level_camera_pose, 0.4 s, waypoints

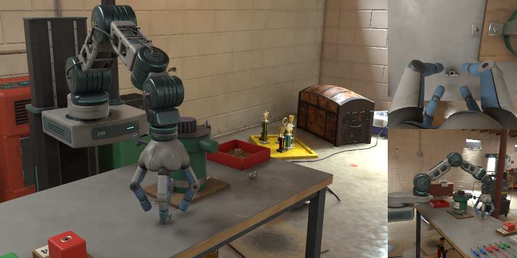R -65 437 932, 0 100 0, 100 0 -1, 62, tips 0 -41 158, 41 0 158, 0 41 157, -41 0 157. Base. Camera 486, 0 27 96, 100 0 0
R484609483500600500600500499062t500500500i500500500m500500500r500500500 B500500500

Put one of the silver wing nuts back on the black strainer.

R484611483500600500600500497054t500507500i494500500m500494500r506500500
